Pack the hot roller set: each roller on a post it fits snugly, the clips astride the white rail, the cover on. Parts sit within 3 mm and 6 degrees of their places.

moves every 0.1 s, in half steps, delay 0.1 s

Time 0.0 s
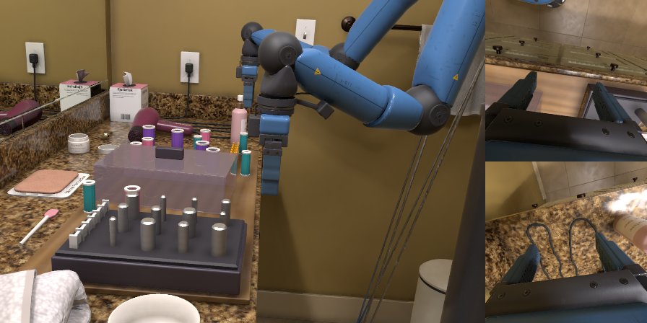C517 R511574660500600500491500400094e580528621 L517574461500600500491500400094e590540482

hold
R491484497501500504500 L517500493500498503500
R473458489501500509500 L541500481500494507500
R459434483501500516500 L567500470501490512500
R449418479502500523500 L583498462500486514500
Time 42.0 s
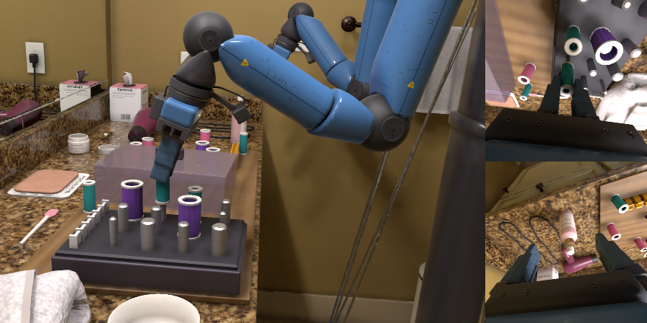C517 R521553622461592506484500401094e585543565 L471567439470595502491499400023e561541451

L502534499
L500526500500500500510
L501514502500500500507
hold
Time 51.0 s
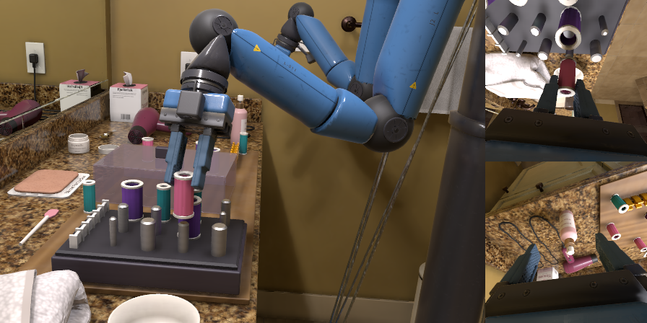C517 R521553622461592506484500401094e585543565 L483560412487587452597500474029e563541451

L500534500
L501538502
L500540500
L500534500
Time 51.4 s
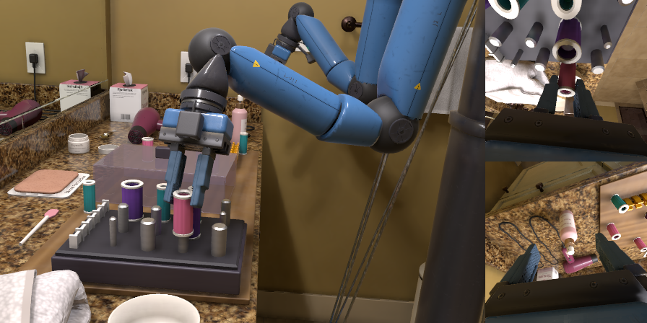C517 R521553622461592506484500401094e585543565 L483568412487587453597500474029e566541452

L500528500500500500510
L500516500500500500507
hold
hold
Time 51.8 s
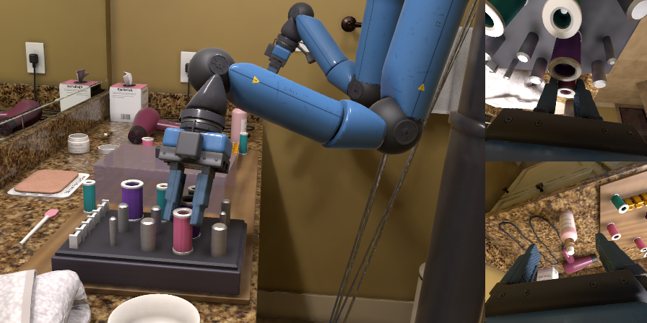C517 R521553622461592506484500401094e585543565 L483573412487587452597500474039e567542452

L500494500
L500472500
L498450504500502500500
L487448524503508498500
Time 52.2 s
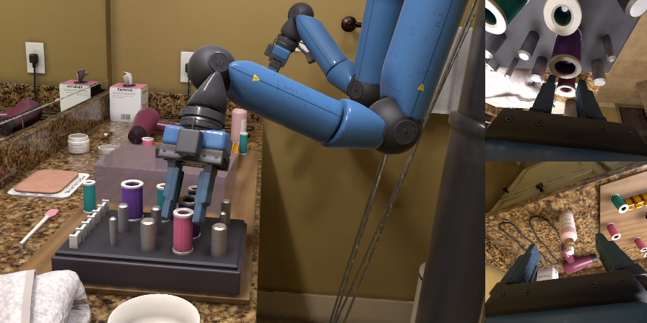C517 R521553622461592506484500401094e585543565 L483569412487587453597500474036e565541452

L474458547508514497508
L461476566509522496500
L454492581511528495500
L452502585513532494500
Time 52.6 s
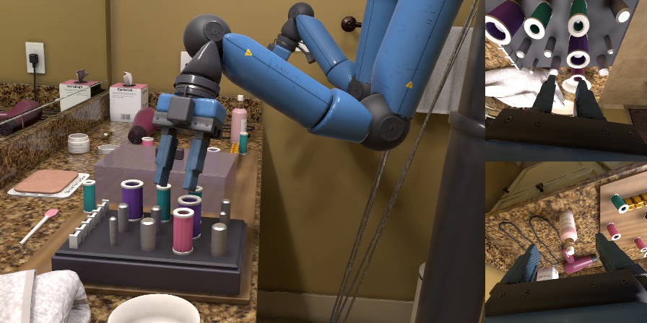C517 R521553622461592507484500401094e585543565 L476562423483590459592500461038e558540453

L452506582513532494500
L456510580513532494500
L459512577513532494500
L457514579511530492500
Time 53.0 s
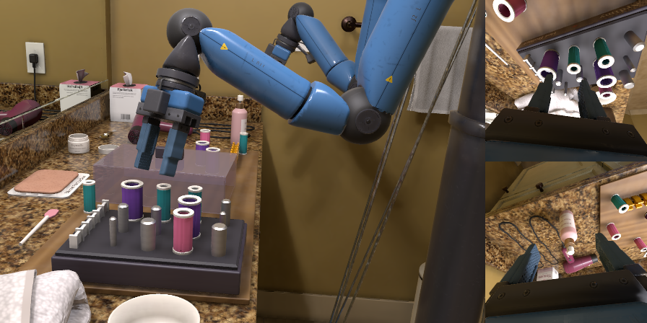C517 R521553622461592506484500401094e585543565 L466564441480594472580499440044e551538455

L456518580510530490500
L457524581510530490500
L459532577509528492500
L468540556507522495500
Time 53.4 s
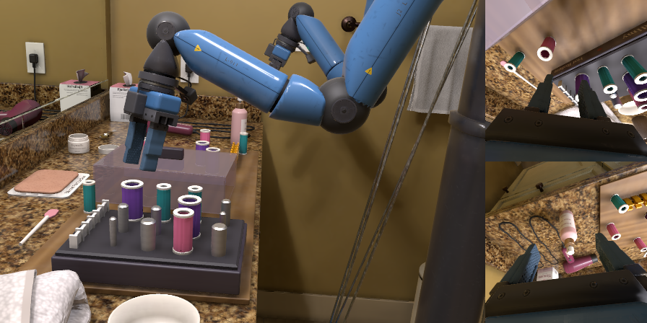C517 R521553622461592507484500401094e585543565 L456568459482597484565499424044e542534459

L484542533505514497500
L495526513
hold
hold
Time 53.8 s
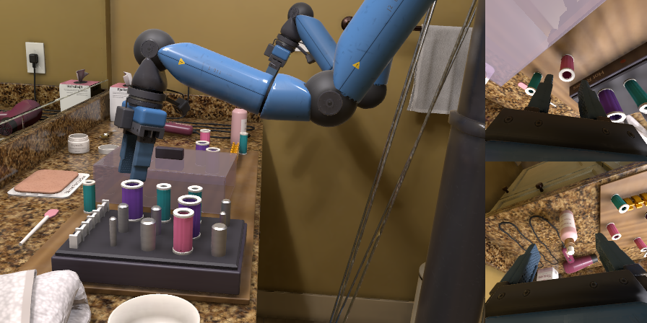C517 R521553622461592506484500401094e585543565 L453575466483598488558499418044e540533461

hold
L499516498
L499532498501502502500
L502536499
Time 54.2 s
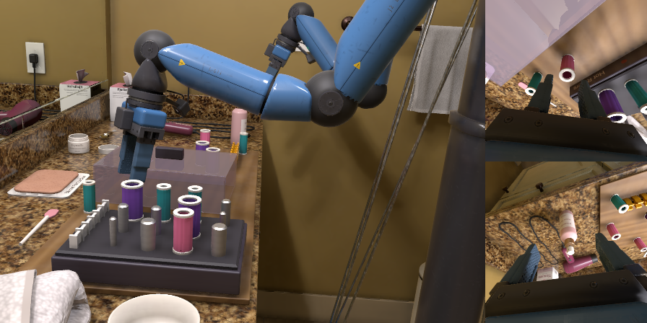C517 R521553622461592506484500401094e585543565 L453578465483598488558500418044e541533460

L502530499
L502526499
L502522499
L500512500
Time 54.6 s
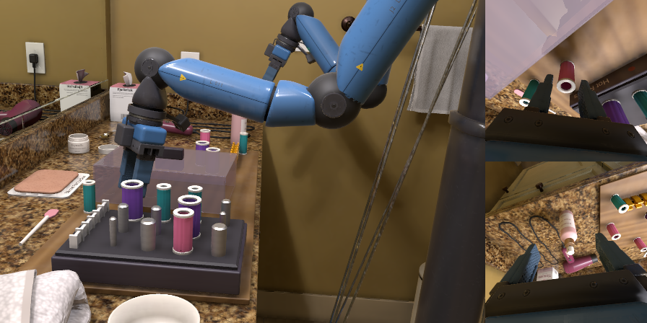C517 R521553622461592506484500401094e585543565 L453584465482598489557501418044e542534460

L500504500
hold
L500500500500500500478
L500498500
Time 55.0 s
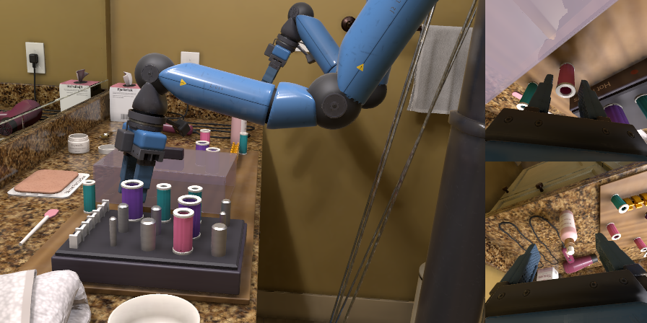C517 R521553622461592506484500401094e585543565 L453585465482598488557501418044e542534460

hold
hold
hold
hold
L500494500500500500492
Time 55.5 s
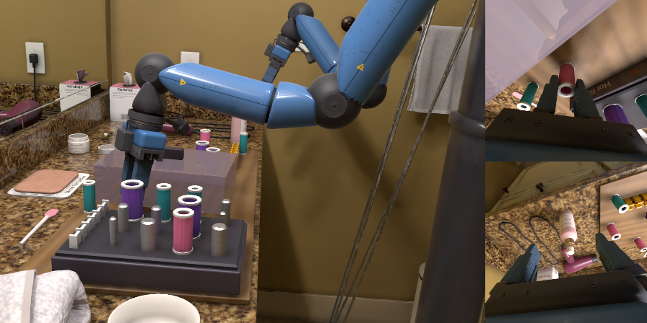C517 R521553622461592506484500401094e585543565 L453585465482598488557500418029e542534460

L502472499500498500500
L502444496500494500500
L502422486500490500500
L503410473500486500500
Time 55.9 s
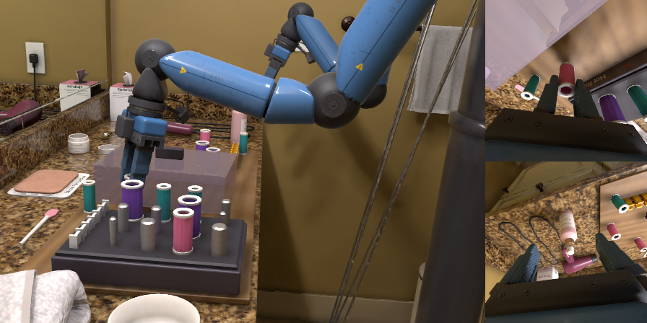C517 R521553622461592506484500401094e585543565 L453574464483598488560501420029e541533460

L504410456500482503500
L505420441502480506500
L507434427500480507500
L509448415499480506500
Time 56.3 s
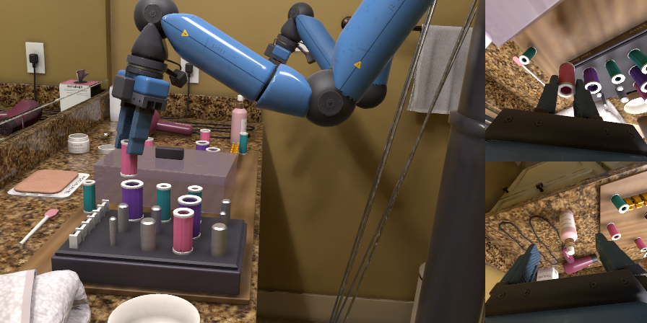C517 R521553622461592506484500401094e585543565 L454557452480597486571504430029e539532456

L511462407499482506500
L511476407500484503500
L511500417500486500500
L509520433499488498500
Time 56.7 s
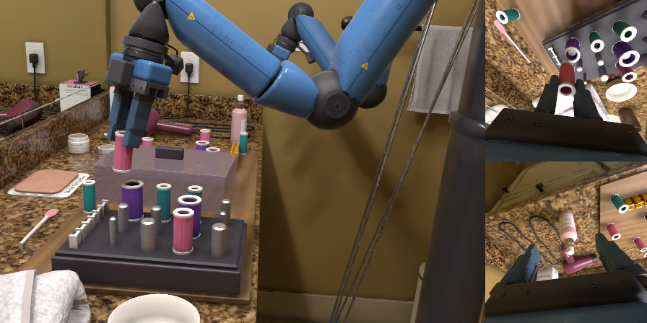C517 R521553622461592506484500401094e585543565 L457552432480597484579506439029e539532449

L507534461499492491500
L504536485500496486500
L502522496500498490500
hold
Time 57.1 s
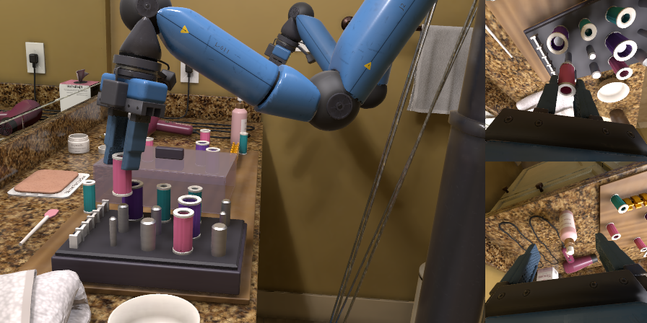C517 R521553622461592506484500401094e585543565 L458559426488598483582500442029e538532448

hold
hold
hold
L502512499
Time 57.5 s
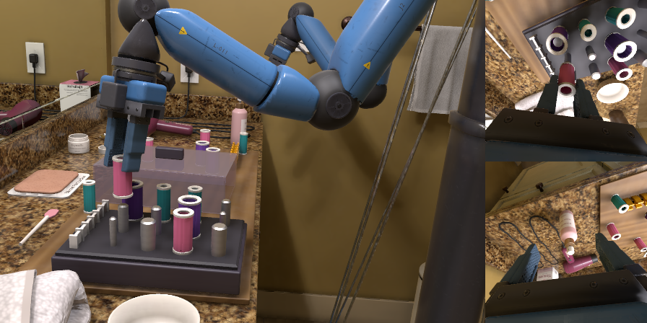C517 R521553622461592506484500401094e585543565 L458558426488598483582500442029e538532448

L502526499502500499500
L500534500
L501534502
L501536502
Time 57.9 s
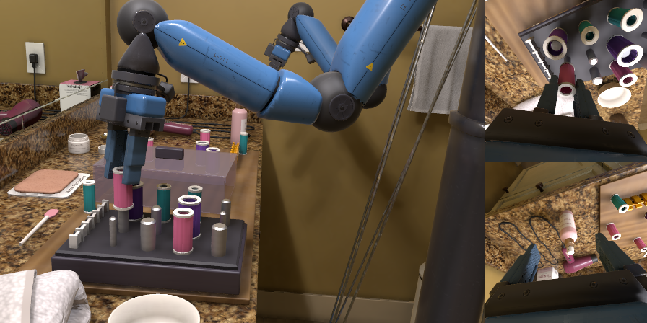C517 R521553622461592506484500401094e585543565 L458565426489598484582500442029e540533448

L500538500
L500534500
L500526500500500500510
L500514500500500500507
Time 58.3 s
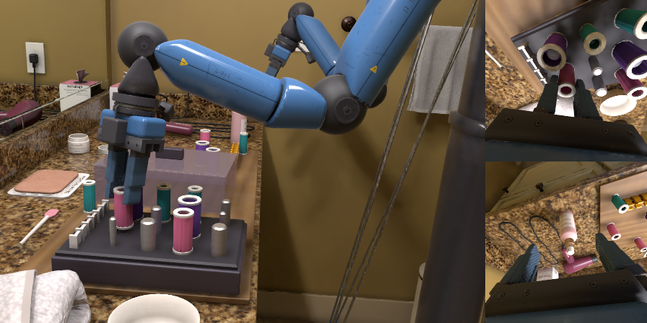C517 R521553622461592506484500401094e585543565 L458573426489598483582500443029e541533448

hold
L503500500
L503496500
L500474500
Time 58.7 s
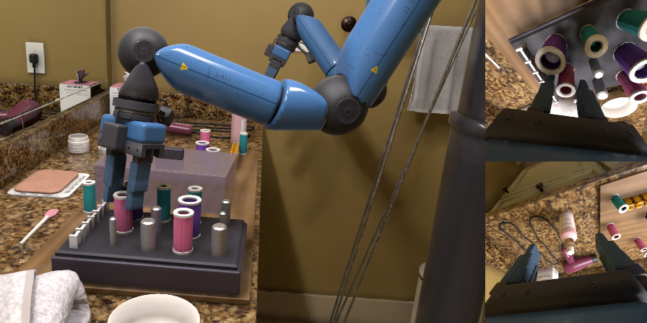C517 R521553622461592506484500401094e585543565 L458573426489598484582500443036e542534448

L497452502500502500500
L487452519500506500500
L475464542500512500500
L461482563500520500500
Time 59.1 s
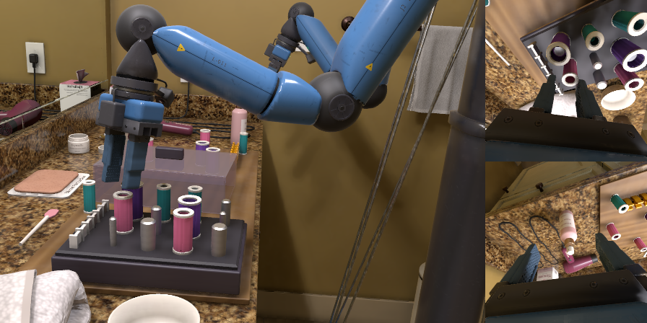C517 R521553622461592507484500401094e585543565 L455564431488598484579500439036e538532449

L452498578500526500503
L451510583500528500500
L451514583500530500500
L449518581501530502500
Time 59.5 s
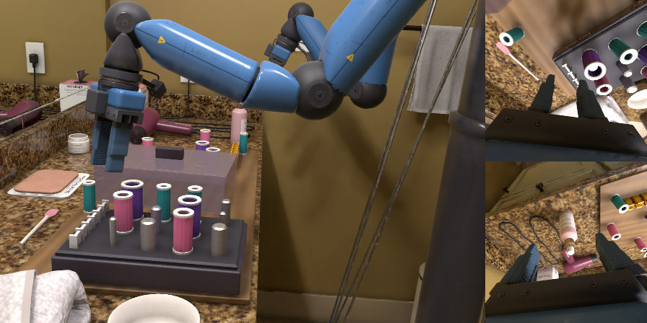C517 R521553622461592506484500401094e585543565 L444565449485598487564499423039e531528455

L451522580501530502500
L453524579500528503500
L455526575501524502500
L467532557501518502500
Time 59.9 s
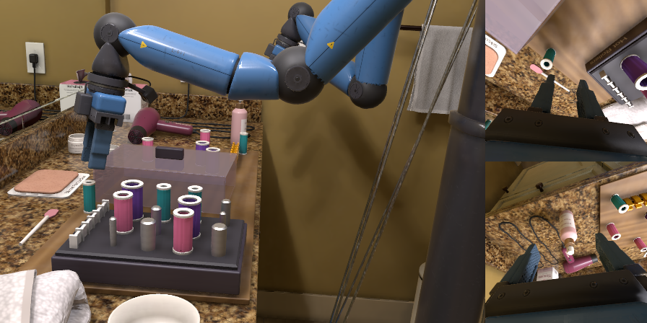C517 R521553622461592507484500401094e585543565 L434571466482598490547500412039e523522461

L479532536501512502500
L491520516
hold
L502500499500500500500
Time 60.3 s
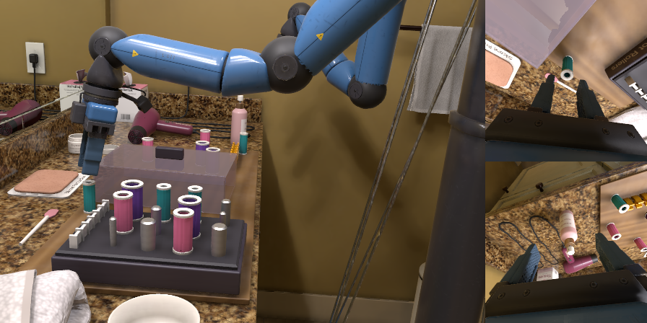C517 R521553622461592506484500401094e585543565 L431575471481598491542500409039e521520464

hold
L500500500
L500502500
L500514500
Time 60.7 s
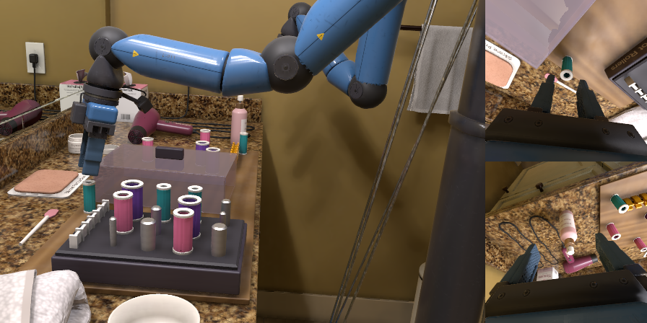C517 R521553622461592506484500401094e585543565 L431576471481598491542500409039e521520464

L500528500
L500534500
L500532500
L500526500
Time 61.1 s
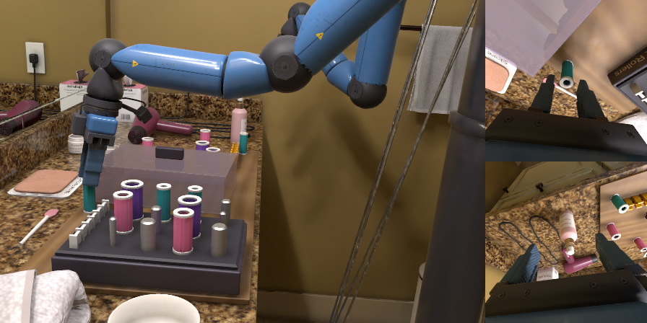C517 R521553622461592506484500401094e585543565 L431582471481598491542500409039e521519464

L500520500
L500512500
hold
hold
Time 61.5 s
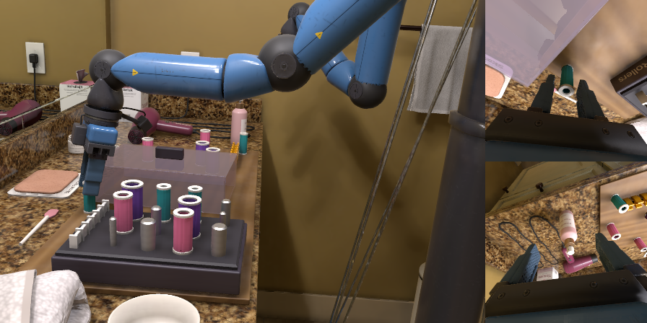C517 R521553622461592506484500401094e585543565 L431585471481598491542500409039e521519464

L502498499500500500477
hold
L500500500
hold
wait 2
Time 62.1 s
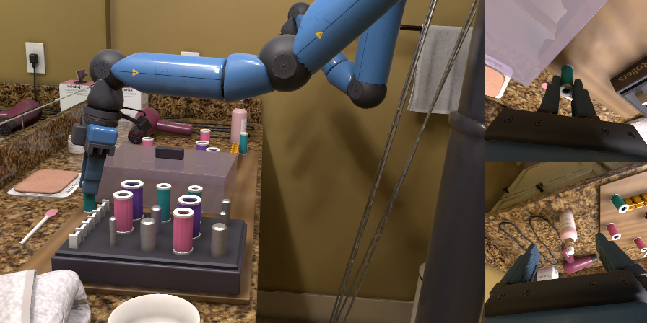C517 R521553622461592506484500401094e585543565 L431585471481598491542500409023e521519464

L502494499
L506474491500502500492
L510452479
L519440457500504500500
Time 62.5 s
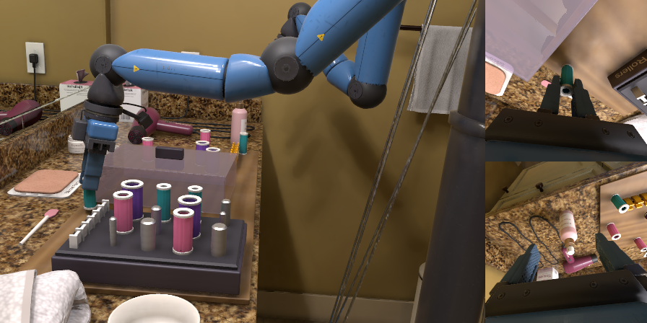C517 R521553622461592506484500401094e585543565 L432580469481598491542500409023e522521462

L529438436500506500500
L535444424500506500500
L537448420499506498500
L536454419499508498500
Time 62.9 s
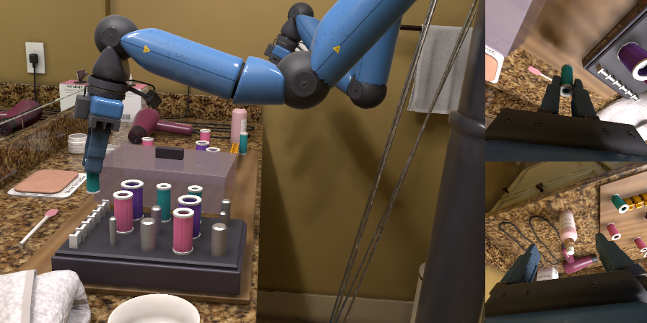C517 R521553622461592506484500401094e585543565 L439567454480598492537500407023e529526456

L538456418500508500500
L538456418500508500500
L538458418499508498500
L538462415499506498500
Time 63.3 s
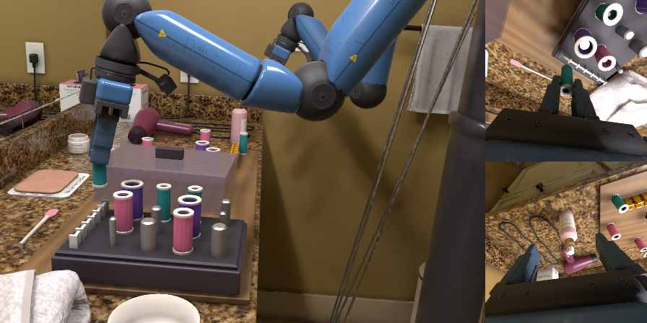C517 R521553622461592506484500401094e585543565 L447558436480598494531500405023e533529448

L538468415499506498500
L538482418500506500500
L533498426500504500500
L523520450499504498500
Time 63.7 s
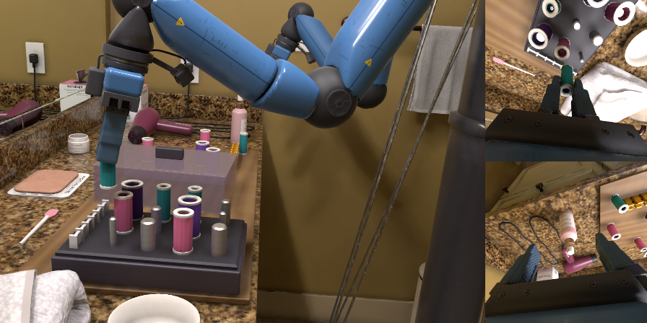C517 R521553622461592506484500401094e585543565 L455554418480598495527501404023e537530441

L512534475
L504526492
hold
L500500500
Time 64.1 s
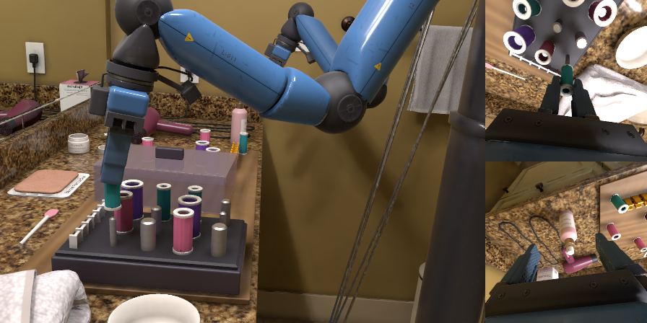C517 R521553622461592506484500401094e585543565 L457559414480598494526500403023e539531440

hold
hold
hold
L500512500
L500526500503500500500
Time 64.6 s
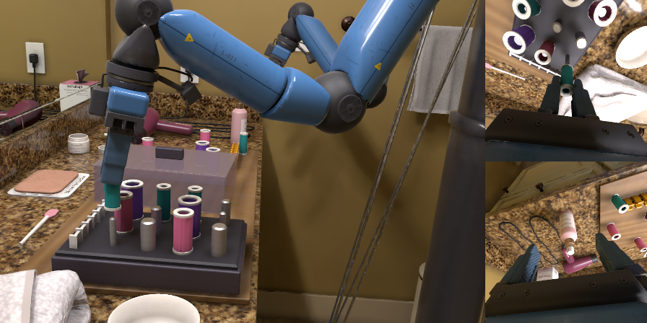C517 R521553622461592506484500401094e585543565 L457559414480598494526500403023e539531440

L500534500
L500534500
L500536500
L501538502
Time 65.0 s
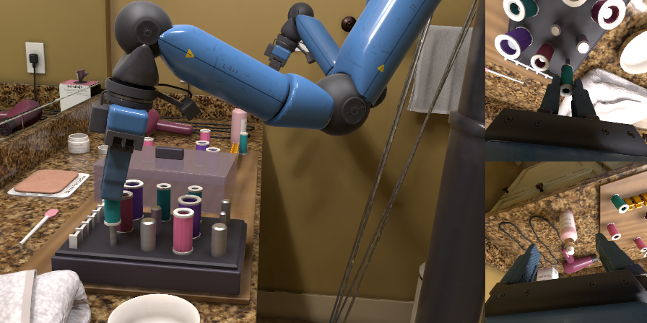C517 R521553622461592506484500401094e585543565 L457566414480598496526501403023e541532441

L501534502
L500526500500500500510
L500514500500500500507
hold
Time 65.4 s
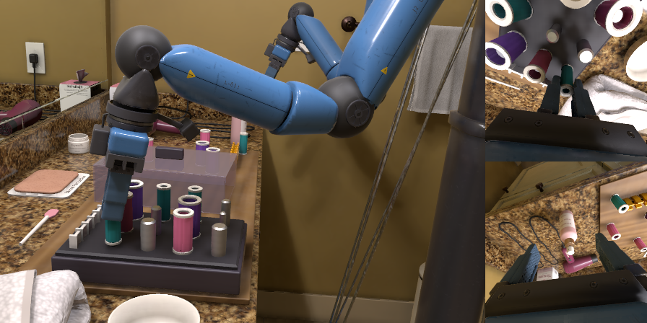C517 R521553622461592506484500401094e585543565 L457573414480598496526501403023e542533441

hold
L502494499
L500472500
L500448507500502500500
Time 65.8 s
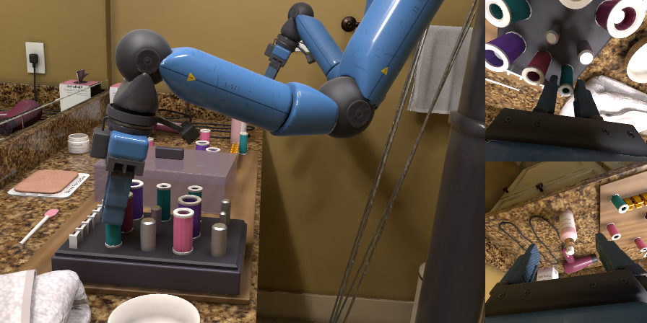C517 R521553622461592506484500401094e585543565 L457572414480598496526501403030e542533441

L495446535500506503500
L492460566498510504514
L491478589498512504500
L490490602499514506500
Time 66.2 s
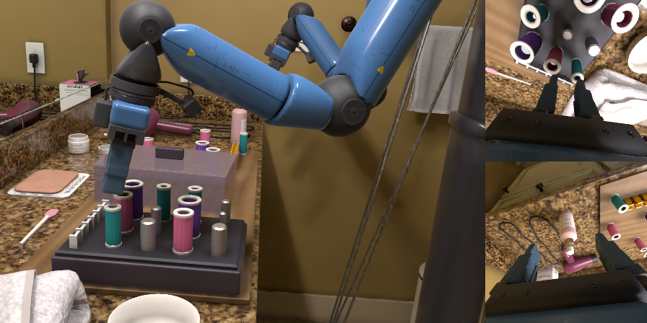C517 R521553622461592507484500401094e585543565 L456562424478597496521500402030e542533445

L489498607499516508500
L489504607500518510500
L490506605500520510500
L490506605501520509500
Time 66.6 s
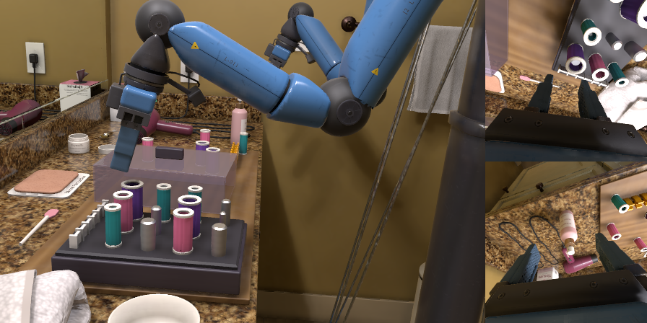C517 R521553622461592506484500401094e585543565 L453562448471596498508500400044e545535453

L488506606501520509500
L488508606500520510500
L489508607501522512500
L489506607502522510500
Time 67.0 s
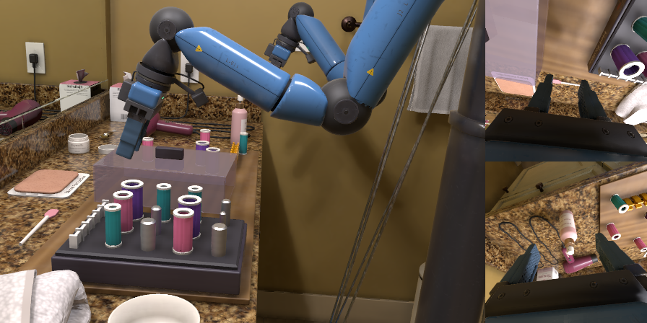C517 R521553622461592507484500401094e585543565 L451564471465593502493500400044e546536460

L489504607502522510500
L489506607502522510500
L489506607504522512500
L491506609505522511500
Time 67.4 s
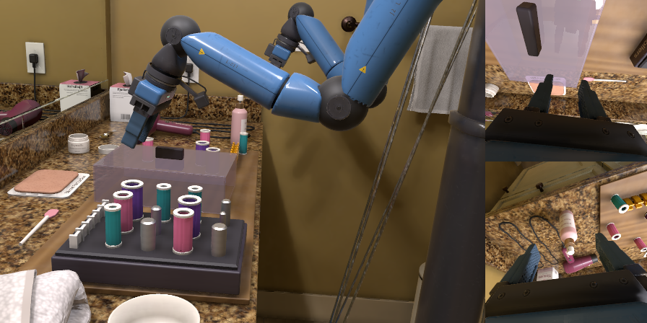C517 R521553622461592507484500401094e585543565 L448565495458590510476500403044e546535466

L491506609504522509500
L489504607504520509500
L489504607504520509500
L491506609504520509500
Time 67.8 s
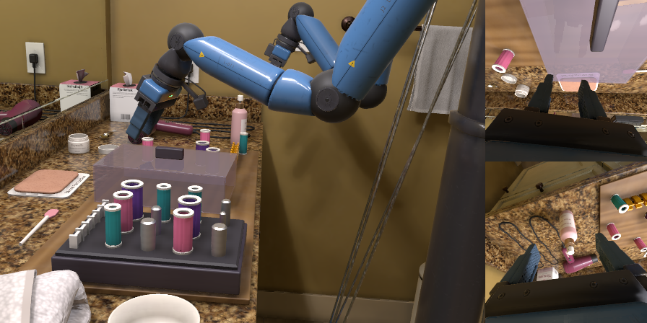C517 R521553622461592507484500401094e585543565 L446567519454587519461500408044e543532474

L492506608506518508500
L491506606506518508500
L491510606505516507500
L490514602505514507500
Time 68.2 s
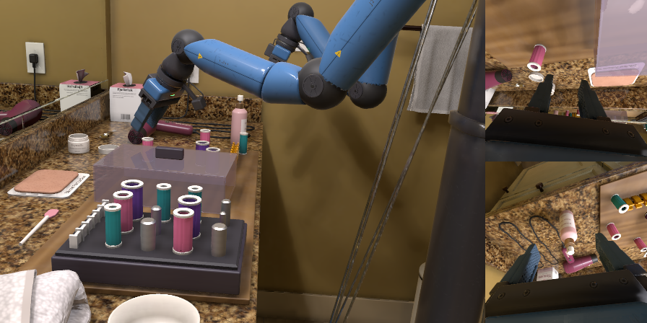C517 R521553622461592507484500401094e585543565 L444569543452583529449500414044e538526483

L493522581503510505500
L496528554502508503500
L497518524
L499504506
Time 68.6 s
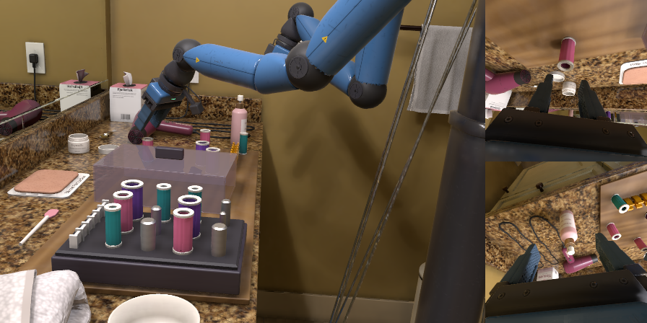C517 R521553622461592506484500401094e585543565 L443574559452581533443500418044e534521490

hold
hold
hold
hold
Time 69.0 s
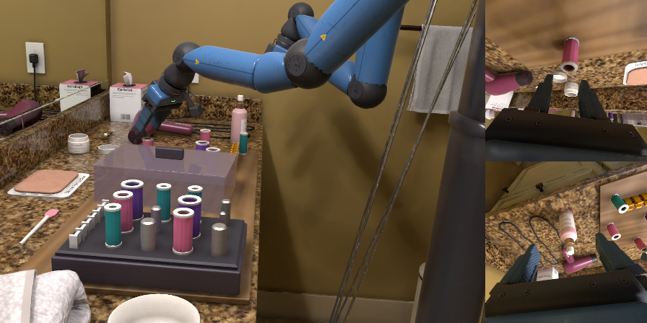C517 R521553622461592506484500401094e585543565 L443574559452581534443500418044e534521490

L499518498
L499534498
L499538498
L499534498
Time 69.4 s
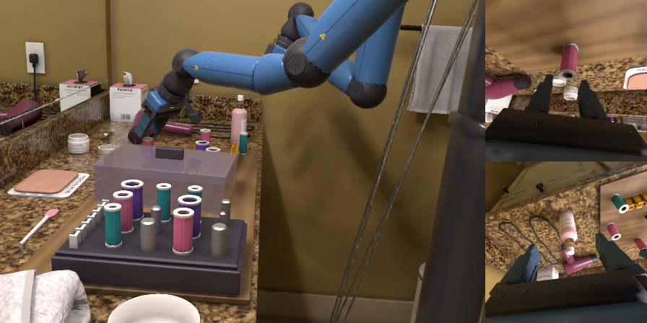C517 R521553622461592506484500401094e585543565 L443580559452581534443500418044e534521491

L500530500
L500524500
L502512499
hold
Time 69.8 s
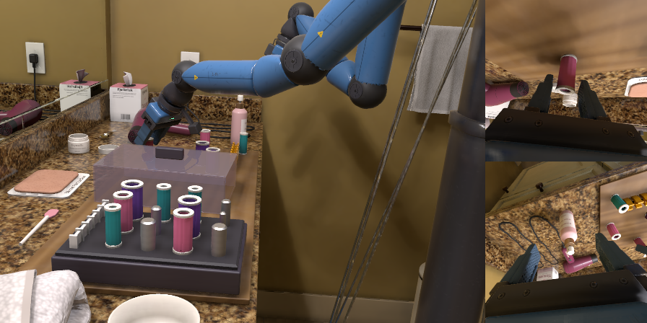C517 R521553622461592506484500401094e585543565 L443585559452581534443500418044e533520491

L502500499
L500500500500500500478
hold
hold
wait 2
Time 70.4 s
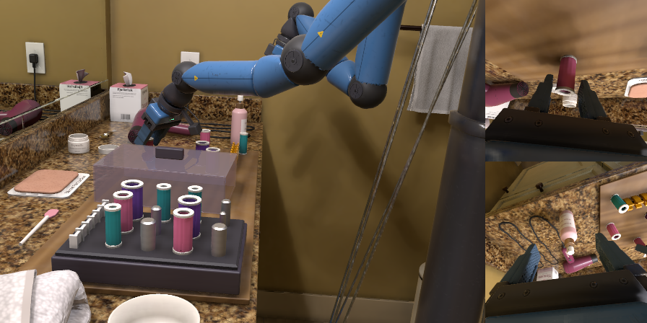C517 R521553622461592506484500401094e585543565 L443585558452581534443500418037e533520491

hold
L502494499
L502470496500496500500
L503442493500494500492
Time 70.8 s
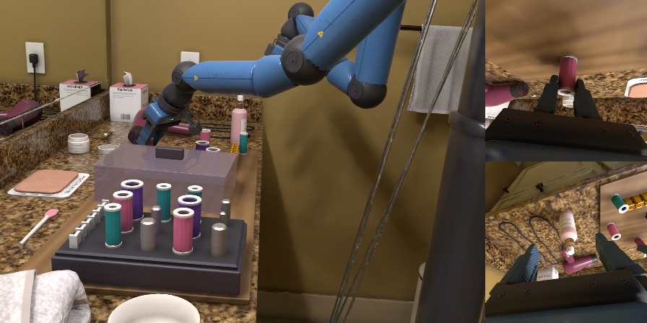C517 R521553622461592506484500401094e585543565 L443584558452581533443500418029e534521490

L510420479500490500500
L517414459500484500500
L525422438500482500500
L532438424500480500500
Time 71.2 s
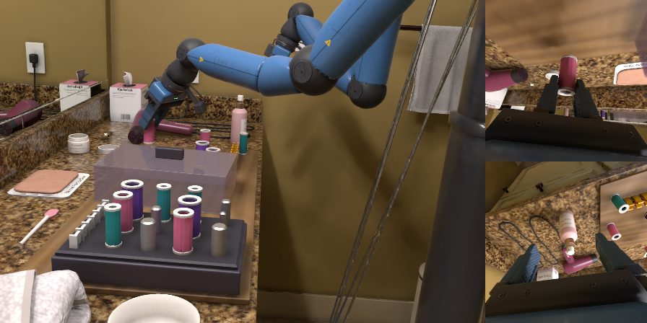C517 R521553622461592506484500401094e585543565 L446567552449581529451500413029e540527485

L537456413500480500500
L538468408500478500500
L540480404500476500500
L542486403499476498500
